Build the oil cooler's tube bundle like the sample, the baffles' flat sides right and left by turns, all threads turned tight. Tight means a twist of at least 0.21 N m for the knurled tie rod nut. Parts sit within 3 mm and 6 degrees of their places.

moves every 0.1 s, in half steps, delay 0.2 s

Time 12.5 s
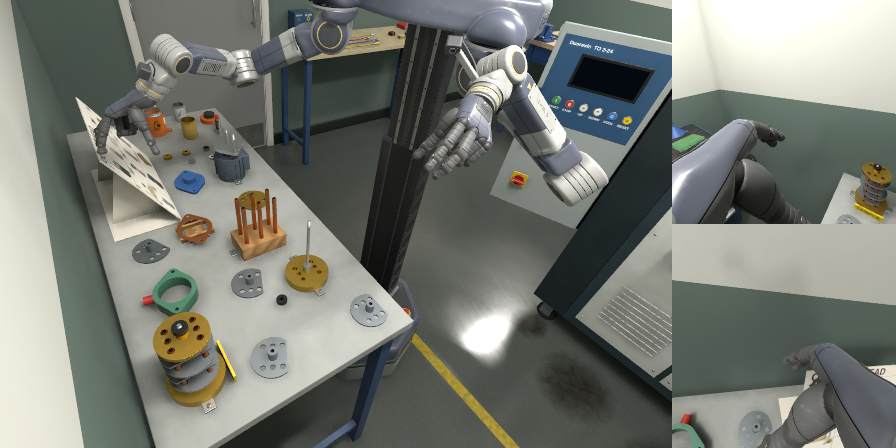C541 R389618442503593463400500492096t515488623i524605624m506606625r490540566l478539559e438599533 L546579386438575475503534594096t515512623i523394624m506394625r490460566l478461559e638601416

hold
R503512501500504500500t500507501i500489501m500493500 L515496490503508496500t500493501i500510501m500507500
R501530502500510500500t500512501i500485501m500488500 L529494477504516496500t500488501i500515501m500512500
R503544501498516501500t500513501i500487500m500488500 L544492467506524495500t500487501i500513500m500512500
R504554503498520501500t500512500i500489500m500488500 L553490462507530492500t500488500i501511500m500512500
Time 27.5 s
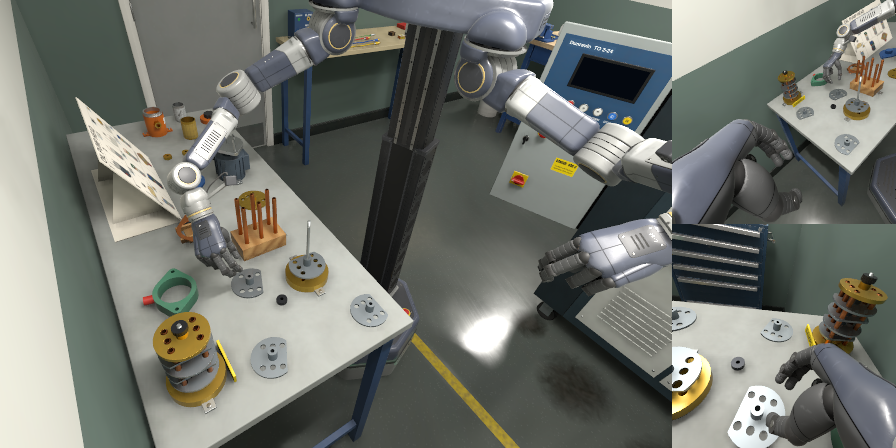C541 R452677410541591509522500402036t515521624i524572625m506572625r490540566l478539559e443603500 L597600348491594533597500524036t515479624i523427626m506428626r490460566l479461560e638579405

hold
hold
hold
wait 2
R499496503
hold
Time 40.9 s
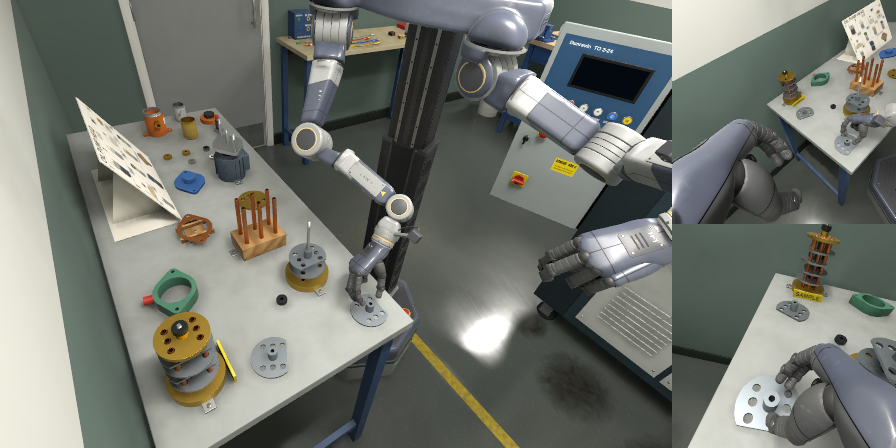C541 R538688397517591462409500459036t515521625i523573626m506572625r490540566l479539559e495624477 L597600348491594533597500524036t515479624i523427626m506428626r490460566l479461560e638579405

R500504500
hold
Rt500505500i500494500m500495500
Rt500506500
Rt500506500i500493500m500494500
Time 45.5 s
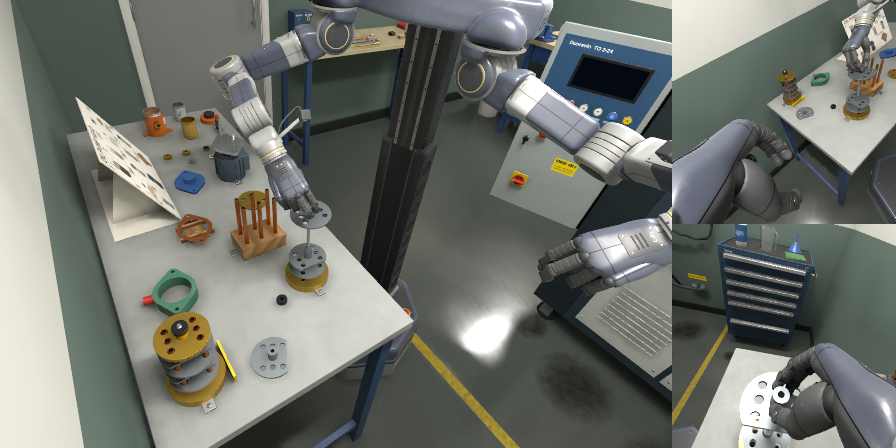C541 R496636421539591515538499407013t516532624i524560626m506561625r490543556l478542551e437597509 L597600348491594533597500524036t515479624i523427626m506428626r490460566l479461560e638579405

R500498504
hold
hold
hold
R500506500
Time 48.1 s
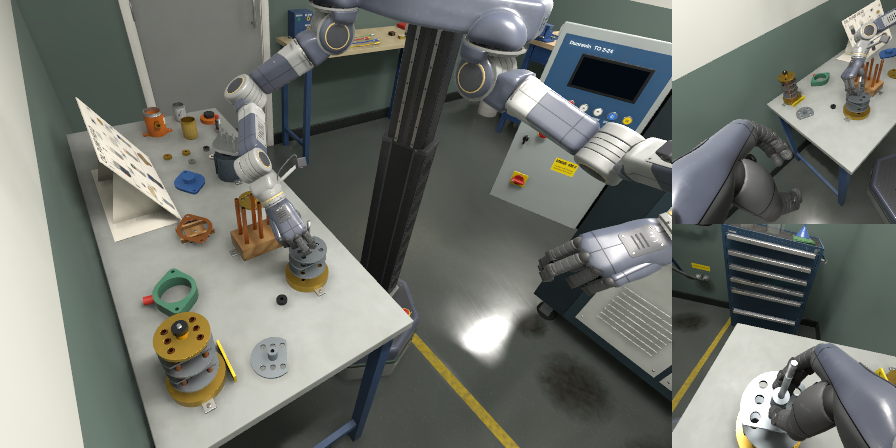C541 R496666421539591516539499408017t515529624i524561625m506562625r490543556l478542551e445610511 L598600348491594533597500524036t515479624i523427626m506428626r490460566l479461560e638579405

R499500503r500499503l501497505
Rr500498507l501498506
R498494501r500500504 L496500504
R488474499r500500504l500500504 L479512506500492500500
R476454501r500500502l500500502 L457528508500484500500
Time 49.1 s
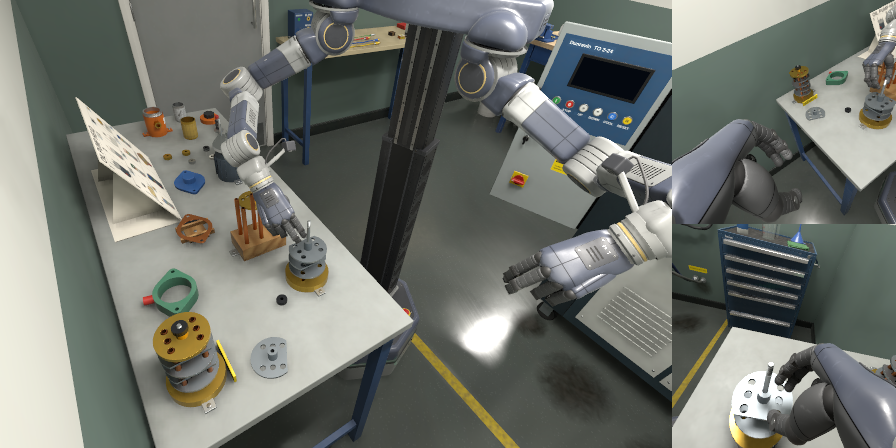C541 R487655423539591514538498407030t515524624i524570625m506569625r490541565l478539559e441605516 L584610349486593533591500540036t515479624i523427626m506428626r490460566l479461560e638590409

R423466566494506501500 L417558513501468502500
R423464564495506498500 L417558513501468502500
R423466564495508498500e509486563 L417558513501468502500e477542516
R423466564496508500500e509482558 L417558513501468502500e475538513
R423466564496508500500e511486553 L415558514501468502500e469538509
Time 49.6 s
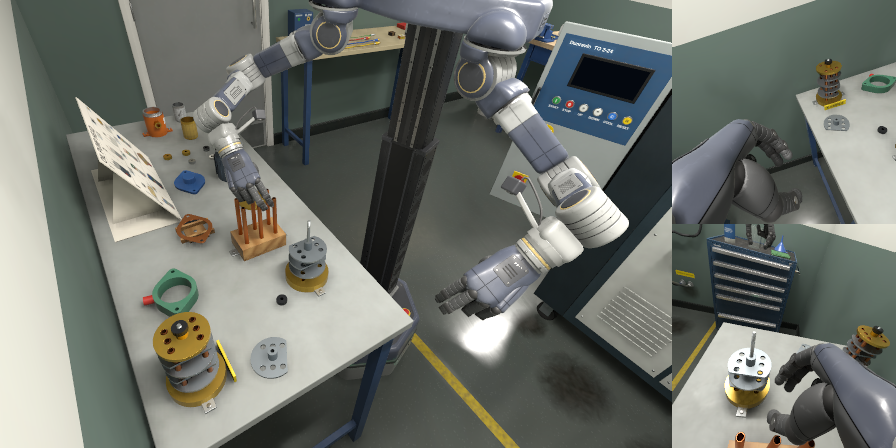C541 R465645440540592505531492405030t515524624i524570625m506569625r490540566l479539560e442604538 L560626352476593528575500566036t515479624i523427626m506428626r490460566l479461560e633605415

R422466562494508501500e512486546 L415558514501468502500e463538507
R423466564494508501500e511484539 L417558513499468503500e456538506
R424466563496508500500e508484534 L417560513499468503500e451538505
R424466563496508500500e506484529 L417560513501468502500
R424466563494506501500e503482523 L418558510501466502500
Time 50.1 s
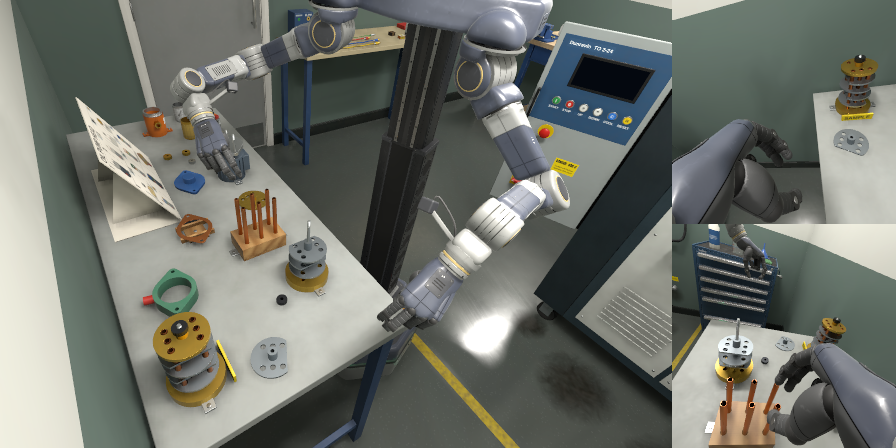C541 R444636457540592497523487404030t515524624i524570625m506569625r490540566l479539560e445599553 L536642355467592521552500585036t515479624i523427626m506428626r490460566l479461560e624615417

R423466564494508501500e501478520 L418558510499466503500
R423468564494508501500e498478514 L417560513499468503500
R424466563494508501500e495480507 L419560512501466502500
R426466562494508501500e490476503 L418560510501466502500
R425466560494508501500e487470500 L420560509498468501500
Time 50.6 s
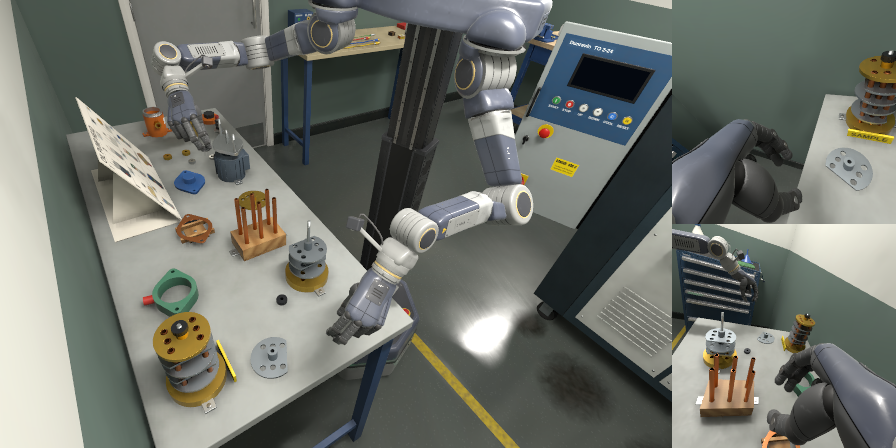C541 R422627474539592488516481403030t515524624i524570625m506569625r490540566l479539560e447594560 L512659358460591510525500597036t515479624i523427626m506428626r490460566l479461560e607624418

R425466560496508502500e481468494 L424564509498470501500
R429466559496508502500e478468488 L429564507499472503500
R444472549496506502500e483472488 L447556502499482503500
R462480535496504502500e485478488 L469544500
R482488518 L490524498500496500500
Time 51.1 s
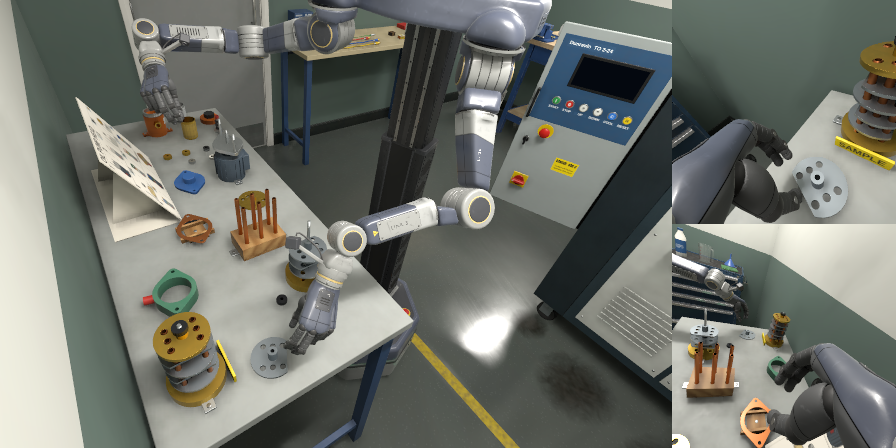C541 R400618490537591480508476403030t515524624i524570625m506569625r490540566l479539560e444587560 L490676360457590499497500600036t515479624i523427626m506428626r490460566l479461560e585626417

R498494505
hold
hold
hold
hold
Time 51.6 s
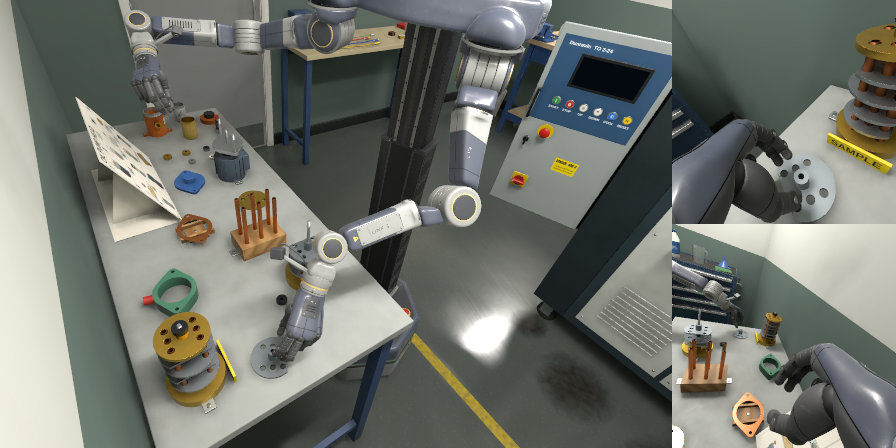C541 R394615495536591478507474404030t515524624i524570625m506569625r490540566l479539560e442584559 L485682360457590497493500600036t515479624i523427626m506428626r490460566l479461560e579625416

R504500500 L504500498
R506500499 L505500497
hold
hold
R504498500
hold
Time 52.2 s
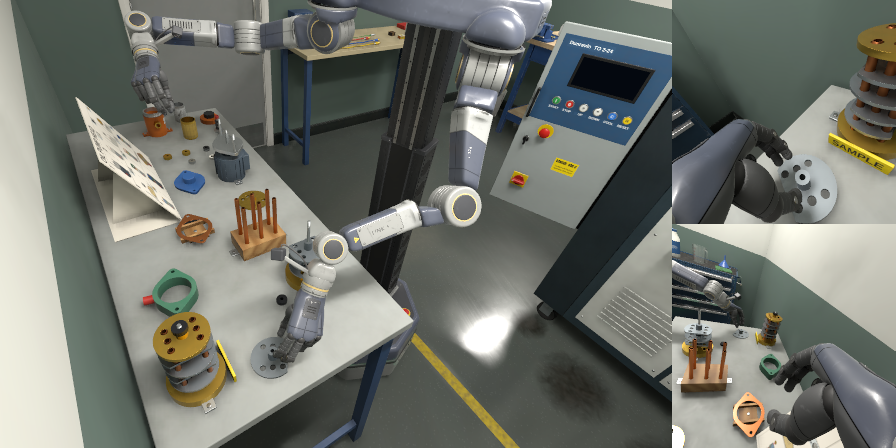C541 R395616495536591478507474404030t515524624i524570625m506569625r490540566l479539560e442584559 L486683360457590497493500600036t515479624i523427626m506428626r490460566l479461560e579625416

L497510499
L488530499
L483540497
L483540497
L488528499
L498512501
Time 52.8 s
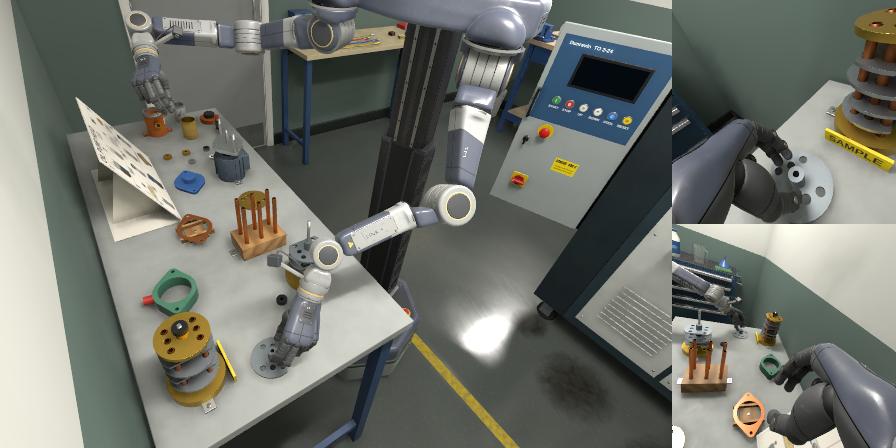C541 R395615495536591478507474404030t515524624i524570625m506569625r490540566l479539560e442584559 L483688359457590497493500600036t515479624i523427626m506428626r490460566l479461560e575624416

L503500501499502503500
hold
L503498501500500500500t500495500i500507500m500505500
hold
Lt500495500i500507499m500506500
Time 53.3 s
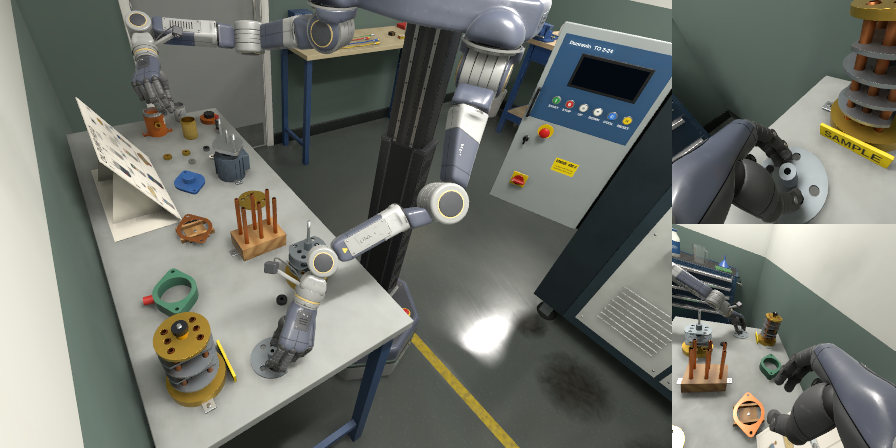C541 R395615495536591478507474404030t515524624i524570625m506569625r490540566l479539560e442584559 L481692359456590497494500600036t515479624i523427626m506428626r490460566l479461560e572623416

Lt500496500i500507499m500506500
Lt500496500i500506500m500506500
Lt500496500m500506500
Lt500496500i500501500m500506500
Lt500498499i500502499m500502499
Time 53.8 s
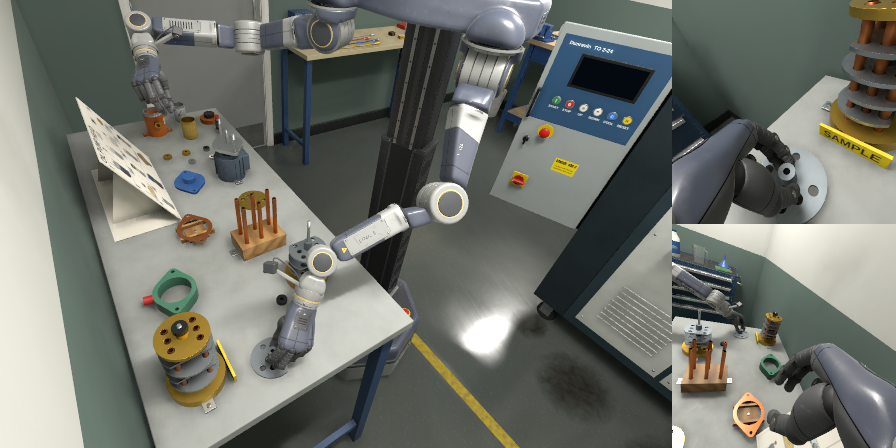C541 R395616495536591478507474404030t515524624i524570625m506569625r490540566l479539560e442584559 L481692359457590497493500600019t515472624i523438625m506437626r490460566l479461560e572623416

Lt500493498i500505499m500503498r500500499l500500499
Lt501487496i499507498m500505497r500500497l501500497
Lt501486496i499507498m500506497
Lt501485496i499508497m500507497r500500497l501499497
Lr500500497
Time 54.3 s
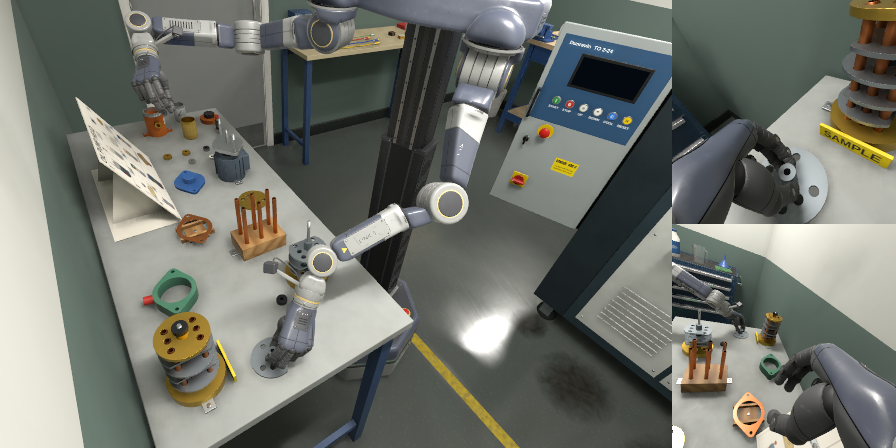C541 R395616495536591478507474404030t515524624i524570625m506569625r490540566l479539560e442584559 L481692359457590497493500600015t515470624i524440626m506440625r490460564l479461558e572623416

Lr500500497l500500498
Lr500500497l500500498
L504488504500502500500
L506468508500506500500r500499497l500499498
L509448522500512500500
L515434542500524500500e555512502
L516426554499532503500t503486496i498507498r500499499l500499498e562512502
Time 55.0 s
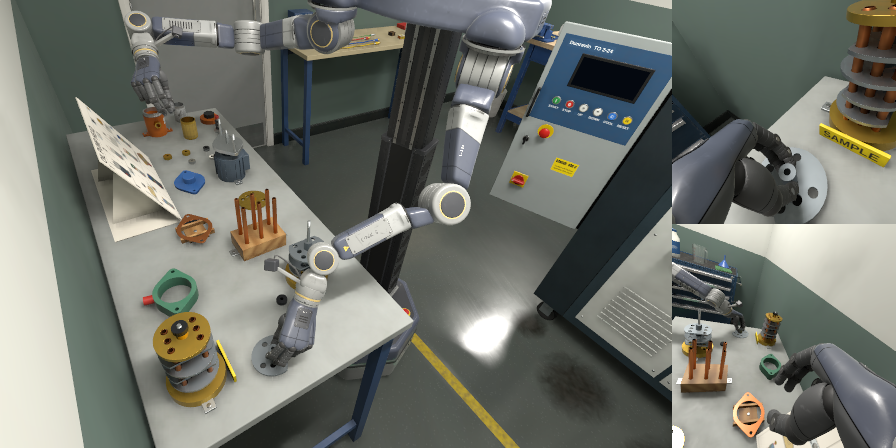C541 R395616495536591478507474404030t515524624i524570625m506569625r490540566l479539560e442584559 L481690360457590498495500600014t515470624i524441625m507440625r490460559l479460553e574624416

L517424561501536502500e558510504
L518424563500536500500e551504503
L518424563500536500500r499499499e547498499
L516424562500538500500e541492493
L516424563500538500500e536488486
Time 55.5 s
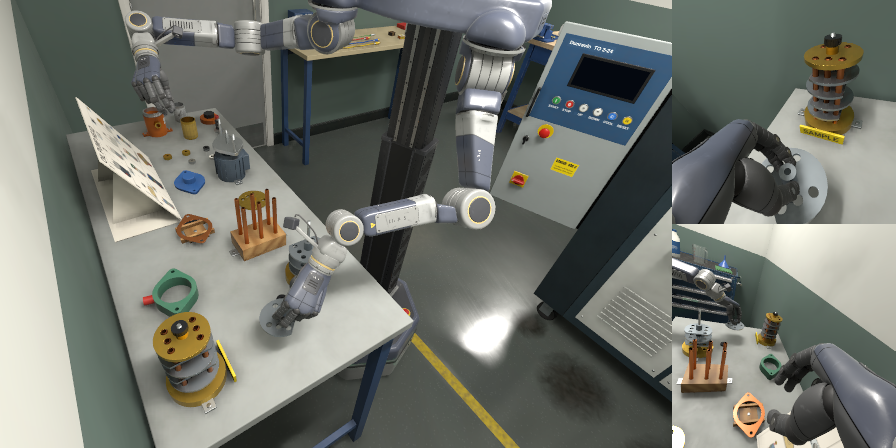C541 R395615495536591478507474404030t515524624i524570625m506569625r490540566l479539560e442584559 L485671374458590510523500597015t515470624i524440626m507440625r490458557l478458551e590627418

L518422563501538502500e530484480
L518424563503538501500e526478476
L518424563502538499500e519474470
L516424563500536500500e515470468
L518434567500536500500
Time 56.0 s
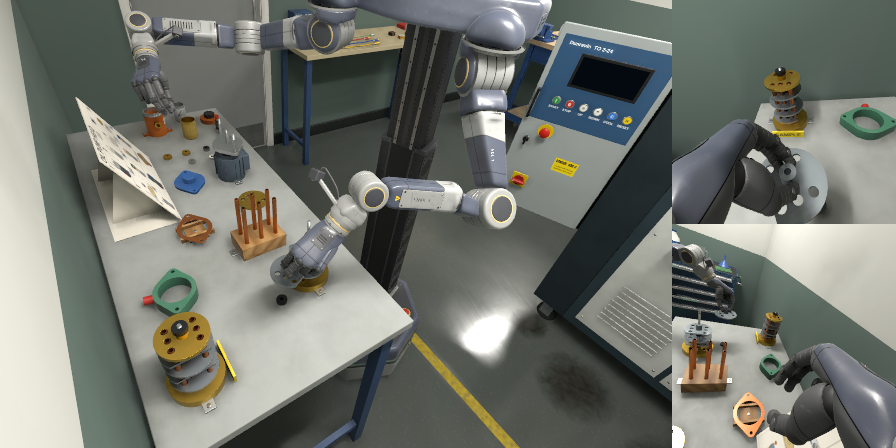C541 R395616495536591478507474404030t515524624i524570625m506569625r490540566l479539560e442584559 L490651392464590523555501584015t516470624i524440626m507440625r490458556l478458551e599624415

L519448573502538499500
L519466578502536499500
L521486577501532502500e511496499
L517504561501524502500
L511516535502514499500
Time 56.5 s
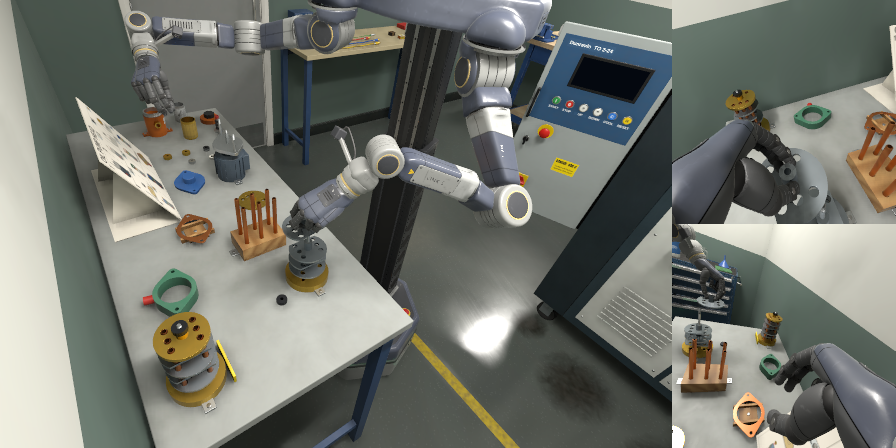C541 R395616495536591478507474404030t515524624i524570625m506569625r490540566l479539560e442584559 L494636412474591534580500560015t516470624i524440626m507440625r490458556l478458551e603619410

L505518515502506499500
hold
hold
hold
hold
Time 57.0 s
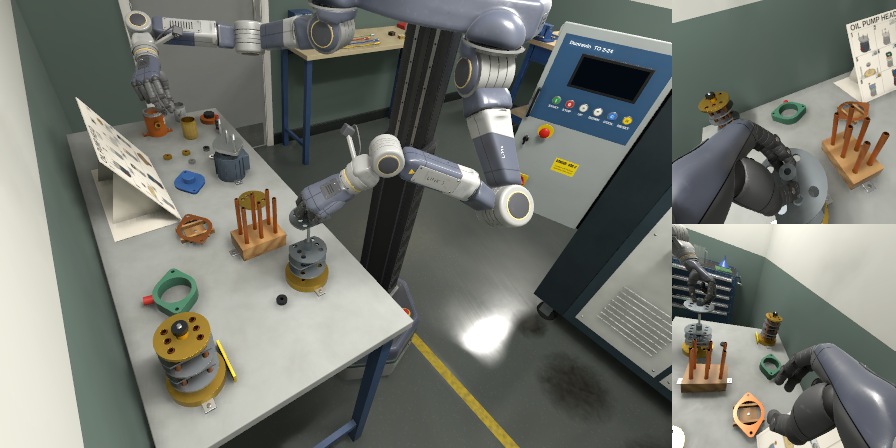C541 R395616495536591478507474404030t515524624i524570625m506569625r490540566l479539560e442584559 L497639421479590537587500550015t516470624i524440626m507440625r490458556l478458551e605620412

hold
L502506504
L502516504500502500500
L502520504
L503522501
L504524500
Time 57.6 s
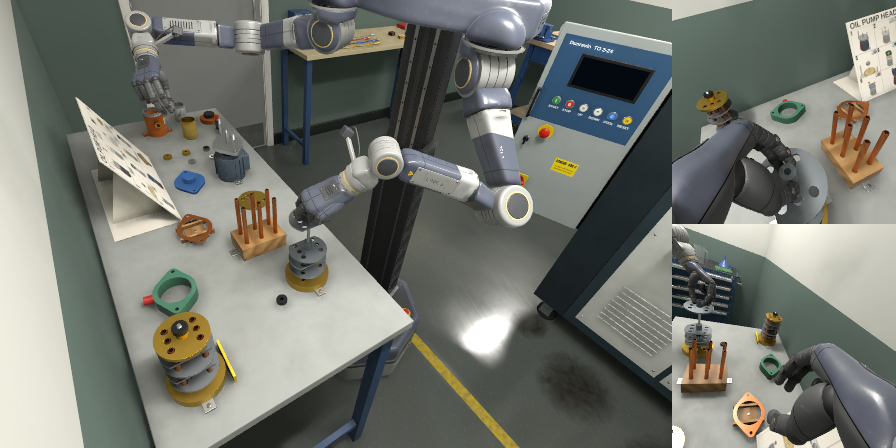C541 R395616495536591478507474404030t515524624i524570625m506569625r490540566l479539560e442584559 L496641421479590538587500550015t516470624i524440626m507440625r490458556l478458551e605621413

L504522500
L503512501
hold
hold
hold
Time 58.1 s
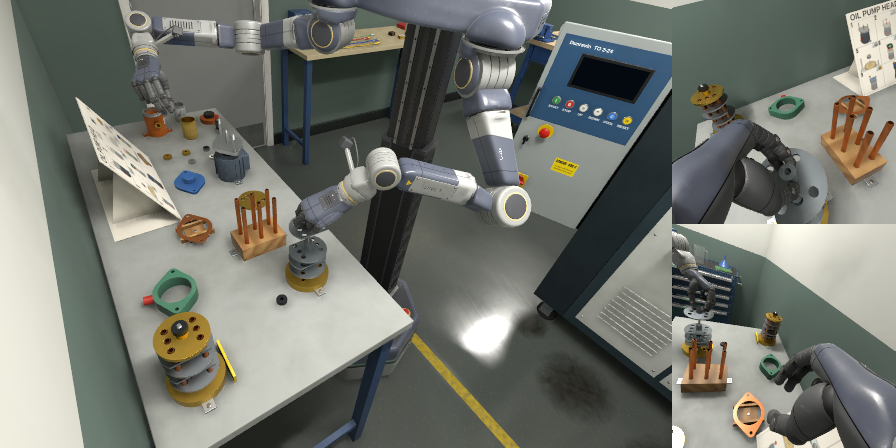C541 R395616495536591478507474404030t515524624i524570625m506569625r490540566l479539560e442584559 L496647421479590538587500549015t516470624i524440626m507440625r490458556l478458551e606623416

L504516500
L504534500499498503500e508508516
L503544501
L503542501
L503532501
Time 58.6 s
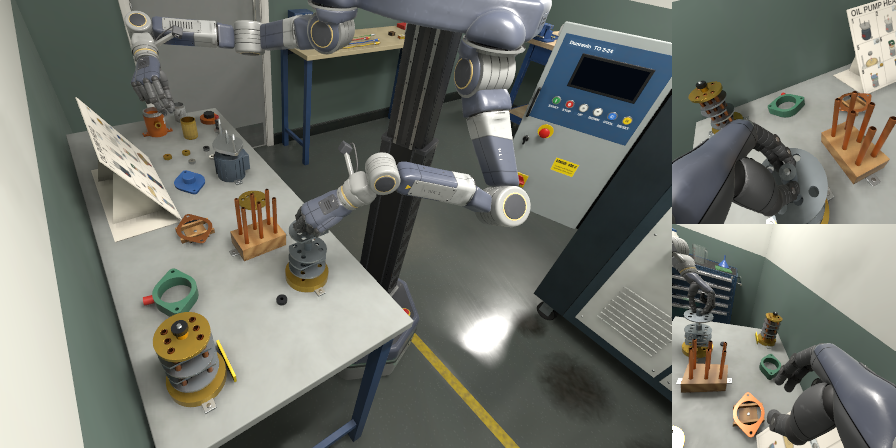C541 R395616495536591478507474404030t515524624i524570625m506569625r490540566l479539560e442584559 L496651421478590537587500550015t516470624i524440626m507440625r490458556l478458551e607624418

L503520501t502489497i499506498m499505498
L503510501t501496499i500502499m500502499
L503504501t500501500i500499500m500499500
Lt500502500i500498500m500498500
Lt500503500i500497500m500496500
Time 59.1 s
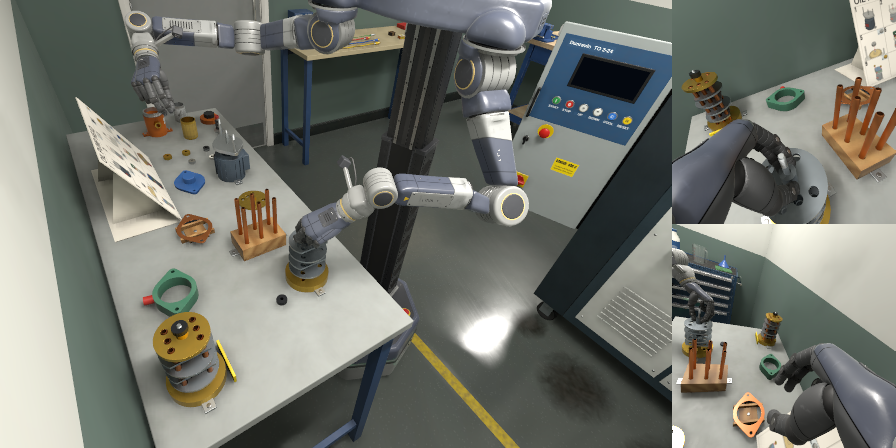C541 R395616495536591478507474404030t515524624i524570625m506569625r490540566l479539560e442584559 L496659421478590537587501550015t516470624i524440626m506440625r490458556l478458551e608626421

Lt500504500i500496500m500496500
Lt500505500i500492500m500493500r500500503l500501504
Lt500502500r500501504l500501503
Lm500495500r500502507l501502506
L504494500i500499500l500501503
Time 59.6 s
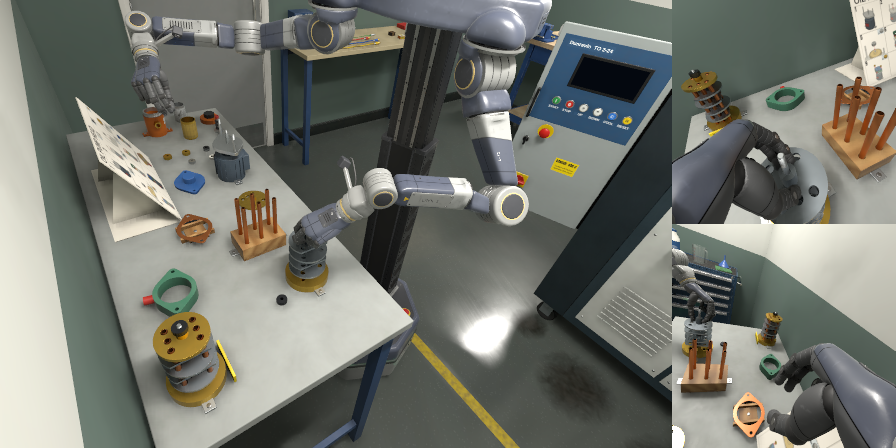C541 R395616495536591478507474404030t515524624i524570625m506569625r490540566l479539560e442584559 L496659421478590537587501550024t516475624i524436626m506435625r490458556l478458551e608626421

L508476494m500499500r500499503l500500503
L508456489499502498500t499495500i500505500m500504500r500500503l501500503
L491450505496514497500i500506500m500505500
L472454525494524496500t500495500m500505500
L459468543491530496500m500501499e439466441
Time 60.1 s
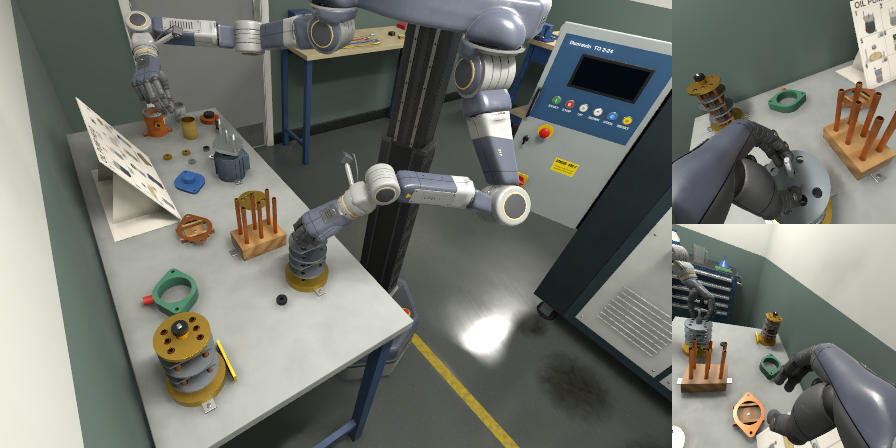C541 R395616495536591478507474404030t515524624i524570625m506569625r490540566l479539560e442584559 L497656420478590537586500550031t516476624i524431626m506430625r490459564l478460557e608624419

L451478554489532496500t501493498i499504499m500503499r500500498l500500499e429466448
L451484558490534498500t500499500i499500500m500501500r501500500l500501500e424468460
L453486557490532498500t500501501i500499500r500500501e424470469
L453484557491532500500t499503501r500500501l500500501e420470475
L453484557491532500500e418468483
